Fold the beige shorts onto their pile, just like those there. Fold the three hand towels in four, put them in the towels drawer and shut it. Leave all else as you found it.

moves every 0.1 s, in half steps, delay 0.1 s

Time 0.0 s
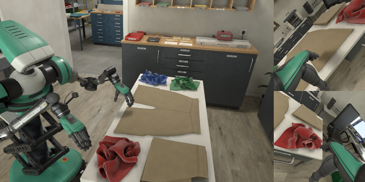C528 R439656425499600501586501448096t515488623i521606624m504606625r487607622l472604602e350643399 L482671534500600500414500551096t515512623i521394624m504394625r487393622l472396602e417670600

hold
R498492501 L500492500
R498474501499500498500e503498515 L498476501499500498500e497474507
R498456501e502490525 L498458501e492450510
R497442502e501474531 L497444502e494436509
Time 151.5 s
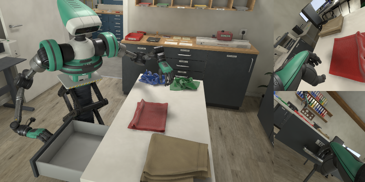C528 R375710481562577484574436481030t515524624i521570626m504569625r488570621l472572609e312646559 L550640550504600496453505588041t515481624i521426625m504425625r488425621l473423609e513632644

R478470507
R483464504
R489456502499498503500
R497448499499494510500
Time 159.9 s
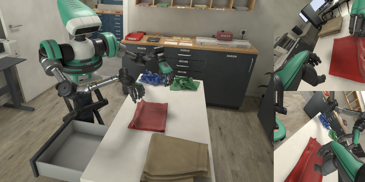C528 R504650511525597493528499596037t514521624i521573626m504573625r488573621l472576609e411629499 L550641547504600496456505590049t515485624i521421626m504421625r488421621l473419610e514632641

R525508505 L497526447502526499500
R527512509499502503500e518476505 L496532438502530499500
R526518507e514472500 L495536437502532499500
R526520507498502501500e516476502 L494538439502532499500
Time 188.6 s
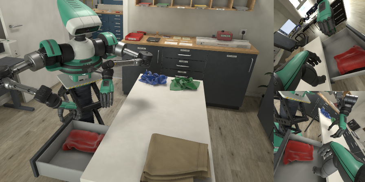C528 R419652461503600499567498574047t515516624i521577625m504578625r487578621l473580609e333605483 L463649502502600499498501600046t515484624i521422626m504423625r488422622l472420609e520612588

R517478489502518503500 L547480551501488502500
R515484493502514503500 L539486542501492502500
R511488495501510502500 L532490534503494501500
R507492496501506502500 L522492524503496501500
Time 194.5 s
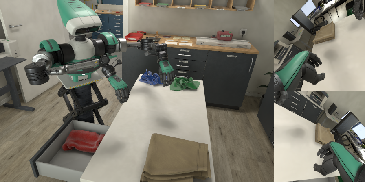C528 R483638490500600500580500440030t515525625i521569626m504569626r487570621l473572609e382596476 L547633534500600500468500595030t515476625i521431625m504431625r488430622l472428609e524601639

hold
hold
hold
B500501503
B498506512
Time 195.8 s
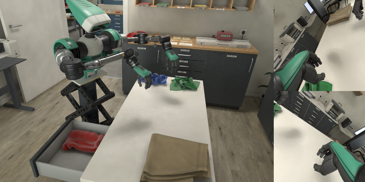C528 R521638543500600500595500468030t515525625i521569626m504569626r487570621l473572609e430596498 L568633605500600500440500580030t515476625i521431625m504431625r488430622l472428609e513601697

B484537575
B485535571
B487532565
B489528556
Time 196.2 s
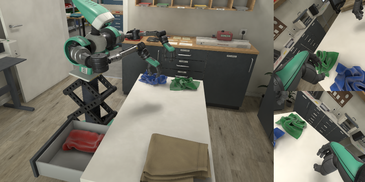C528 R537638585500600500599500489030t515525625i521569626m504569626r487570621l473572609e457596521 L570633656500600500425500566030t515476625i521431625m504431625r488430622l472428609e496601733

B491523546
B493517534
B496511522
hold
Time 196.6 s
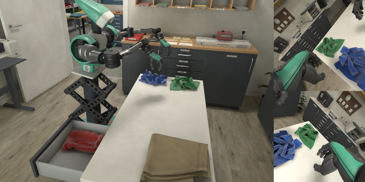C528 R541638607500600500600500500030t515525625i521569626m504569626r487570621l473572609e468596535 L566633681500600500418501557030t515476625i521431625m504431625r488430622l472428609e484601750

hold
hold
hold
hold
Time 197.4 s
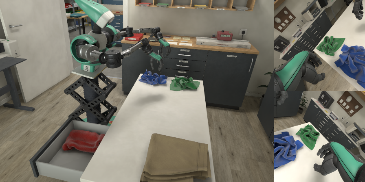C528 R541638607500600500600500500030t515525625i521569626m504569626r487570621l473572609e469596535 L566633681500600500418500557030t515476625i521431625m504431625r488430622l472428609e484601750

R480510525500502500500t500505499i500496499m500498499
R464520547500504500500t500502500i500497500m500498500r500498500l500498500
R451528565499506498500i500499500l500499500
R447534572499508498500
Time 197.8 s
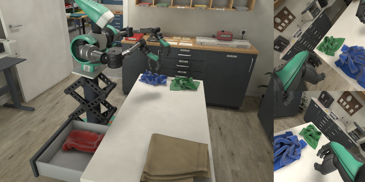C528 R534642616501600500600499497024t515527624i521566626m504567626r487567621l472570609e472598539 L566633681500600500418500557030t515476625i521431625m504431625r488430622l472428609e484601750

R447538572500508500500e531510544
R451540567500508500500
R456538561500508500500
R462538555500508500500
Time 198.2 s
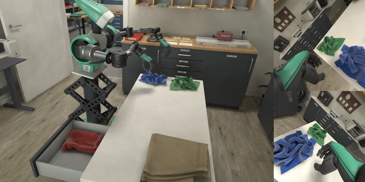C528 R524650631501600500600499491024t515527624i521566626m504566626r487567621l472569609e478601549 L566633681500600500418500557030t515476625i521431625m504431625r488430622l472428609e484601750

R466538548500508500500
R472538542501506497500
R479540537501506497500
R484540531500506500500e511516536
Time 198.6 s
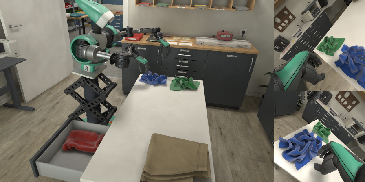C528 R518659640502600500599498486024t515527624i521566626m504566626r487567621l472569609e482606558 L566633681500600500418500557030t515476625i521431625m504431625r488430622l472428609e484601750

R486540526500506500500
R490536521500506500500
R492534517500504500500
R496526512
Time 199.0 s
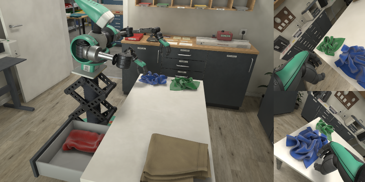C528 R515667645502600499598498481024t515527624i521566626m504566626r487567621l472569609e483610564 L566633681500600500418500557030t515476625i521431625m504431625r488430622l472428609e484601750

R499516506500502500500
R501506502
hold
hold
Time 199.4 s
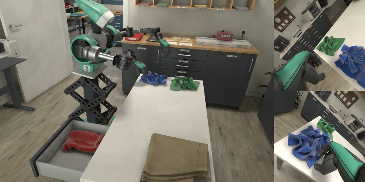C528 R515669646502600499598498481024t515527624i521566626m504566626r487567621l472569609e483611566 L566633681500600500418500557030t515476625i521431625m504431625r488430622l472428609e484601750

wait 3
R498498501
hold
hold
R500500500
hold
R500502500
R500508500
R500516500
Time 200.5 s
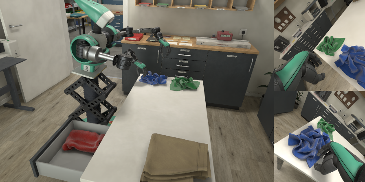C528 R515670646502600499598498481024t515527624i521566626m504566626r487567621l472569609e483611566 L566633681500600500418500557030t515476625i521431625m504431625r488430622l472428609e484601750

R500524500
R499530498
R499532498e499508503
R499532498
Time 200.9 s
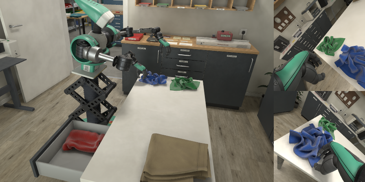C528 R515676646502600499598498481024t515527624i521566626m504566626r487567621l472569609e483614566 L566633681500600500418500557030t515476625i521431625m504431625r488430622l472428609e484601750

R500526500
R500520500
R500512500
R499506498
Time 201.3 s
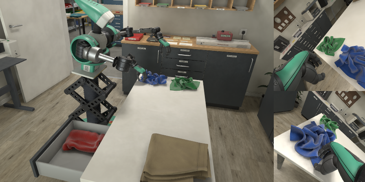C528 R515680646502600499598498481024t515527624i521566625m504566626r487567621l472569609e483616567 L566633681501600500418500557030t515476625i521431625m504431625r488430622l472428609e484601750

R499506498500500500500
Ri500501500
Rt500503500i500497500m500497500r500498500l500497500
Rt500505500i500495500m500495500r500495500l500495500
Ri500495500m500494500l500495500
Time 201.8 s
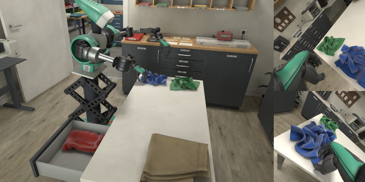C528 R515680646502600500598497481020t515529624i521564626m504564625r487565621l472566609e483616567 L566633681500600500418500557030t515476625i521431625m504431625r488430622l472428609e484601750

Rt500505500i500494500m500495500r500495500l500495500
Rt500505500i500494500m500495500r500495500l500495500
Ri500494500m500495500r500495500l500495500
Rt500505500i500494500m500495500r500495500l500495500
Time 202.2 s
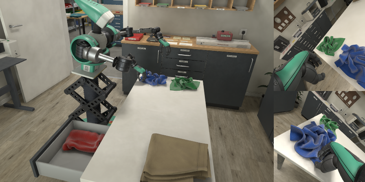C528 R515680646503600500598497481008t515534625i521557626m504557626r487558622l472560609e483616567 L566633681500600500418500557030t515476625i521431625m504431625r488430622l472428609e484601750

Rt500505500i500494500m500494500r500495500l500495500
Rt500505500i500493499m500494500r500495500l500495500
Rt500506499i500492498m500494499r500495500l500495500
Rt500504499i500496499m500498499r500494500l501494500
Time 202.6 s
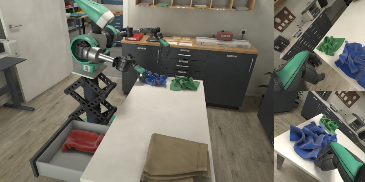C528 R515679646503600500598497481003t515536625i521553626m504553627r487552622l472554609e483615567 L566633681500600500418500557030t515476625i521431625m504431625r488430622l472428609e484601750

Rt501517494i499489496m500494497r500495500
Rt503528488i498483493m501491495
Rt504536482i498478490m501489494l500499500
Rt504536483
hold
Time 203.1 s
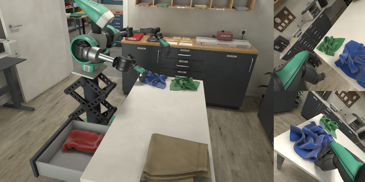C528 R515680646503600500598497481001t515537625i520553626m503554626r487547622l472549609e483616567 L566633681500600500418500557030t515476625i521431625m504431625r488430622l472428609e484601750

hold
R499506498
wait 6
R499502498 L496502500
R498500497 L487506501500498500500
R500496496 L473512503500494500500
R498490494 L462518503500492500500
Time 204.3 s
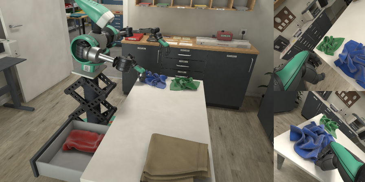C528 R515679646502600499598498481001t515537625i520553626m503553626r487547622l472549609e483615566 L563634681500600500417500555030t515476625i521431625m504431625r488430622l472428609e482601752

R499484491 L453522504500490500500
R498482489 L450524504500490500500
R498482489i499478490 L452524503501490502500
R498484489 L454524503499490503500
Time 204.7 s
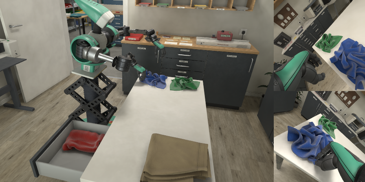C528 R515676644502600499598498481001t515537625i520553626m503554626r487547622l472549609e482614564 L553639682501600500413500549030t515476625i521431625m504431625r488430622l472428609e474599756

R499486487500498500500 L459524503498490501500
R497488485500494500500 L461524502500490500500
R497490485500490500500 L464524499501490502500
R498490482500488500500e494482475 L466522498501492502500
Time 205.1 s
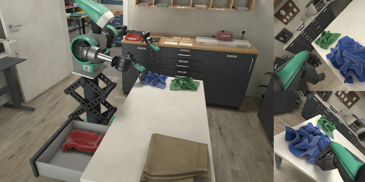C528 R514673641503600500599497485001t515537625i521553626m503554626r487547622l472549609e481612560 L544645682500600500409500542030t515476625i521431625m504431625r488430622l472428609e469598759

R497492481500486500500 L468520499500492500500
R496492479497486499500 L468522499500492500500
R498492478497486499500 L468522499500492500500
R497492476500484500500 L473520498500494500500
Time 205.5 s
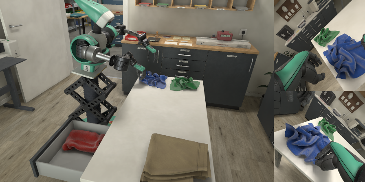C528 R514672636503600499600497495001t515537625i521553626m503554626r487547622l472549609e479609553 L537649682500600500407500537030t515476625i521431625m504431625r488430622l472428609e465597760

R497494473500484500500 L475520497500494500500
R497494473500486500500 L476520496500492500500
R495496474500488500500 L481518496500492500500
R495498477500490500500 L484514498498494501500
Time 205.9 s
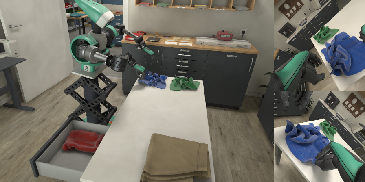C528 R513670630503600499600497506001t515537625i521553626m503554626r487547622l472549609e475607545 L533654681501600500405501532030t515476625i521431625m504431625r488430622l472428609e463596761

R497498485500492500500 L489510498
R501498490500494500500 L494506499501498502500
R500500496
hold
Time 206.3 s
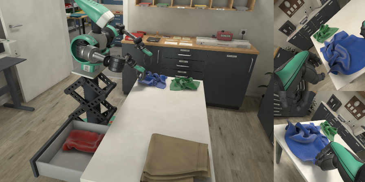C528 R513670628503600500599497510001t515537625i521553626m503554626r487547622l472549609e473606542 L531655681500600500405500530030t515476625i521431625m504431625r488430622l472428609e463597761

hold
hold
L498506501499502498500t500495500i500505500m500505500r500505500l501505500
L499514503499504498500t500491498i500504499m500502499
L499524506500506500500t500497500i500502500m500502500r500502500l500502500
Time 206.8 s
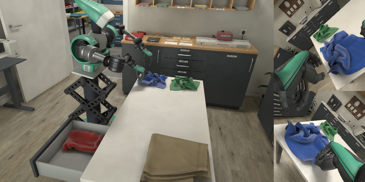C528 R513670628503600499599497510001t515537625i521553626m503554626r487547622l472549609e473606542 L531657681500600500405500531022t515471624i521434625m504434625r488434622l473432609e462596761

L499532506500508500500t500496499i500502500m500501500r500501500l500501500
L498536504499510498500t501488497i500506499m500504500
L498536504501510497500t500499500i500501500m500501500
L499534503501510497500t500505501
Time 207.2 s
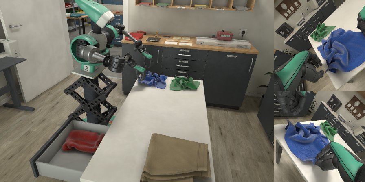C528 R513670628503600499599497510001t515537625i521553626m503554626r487547622l472549609e473606542 L531664683501600500407501538011t516463622i521438625m504436625r488435622l473433609e462596761

L500534500499508498500t499508502m500499500
L500532500
L499530498
L499528498
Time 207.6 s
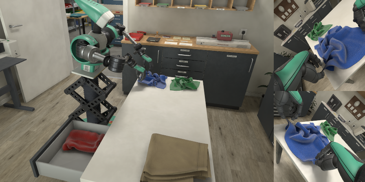C528 R513670628503600499599497510001t515537625i521553626m503554626r487547622l472549609e473606542 L531671683502600500409502541020t515471624i521436625m504435625r488435622l473433609e463598761

L498526497
L498522497
L499514498
hold
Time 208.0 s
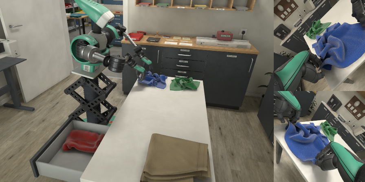C528 R513670628503600499599497510001t515537625i521553626m503554626r487547622l472549609e473606542 L531676682502600500409502541020t515471624i521436625m504435625r488435622l473433609e465599760

L500500500
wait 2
Lt500494500i500504500m500504500r500506500l500505500
L499500498
Li500504500m500504500r500506500l500505500
Lt500495500i500505500m500504500r500506499l500506500
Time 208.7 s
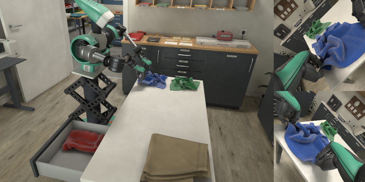C528 R513670628503600499599497510001t515537625i521553626m503554626r487547622l472549609e473606542 L531676682502600500409502541012t515466624i521439625m504439625r488440622l473437609e465599760

Lt500496500m500504500r500506500l500506500
Lt500495500i500505500m500505500r500505500l500506500
Lt500495500i500505500m500505500r500505500l500506500
Lt500495500i500505500m500505500r500506500l500506500
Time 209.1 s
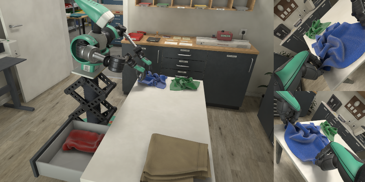C528 R513670628503600499599497510001t515537625i521553626m503554626r487547622l472549609e473606542 L531676682502600500409502541002t515461625i521444626m504444625r488447622l472444610e465599760

Lt500493499i500506499m500505500r500505500l500506500
Lt500492499i500508499m500506500
Lt500497499i500508498m500507499
Lt501489497i499507498m501504498
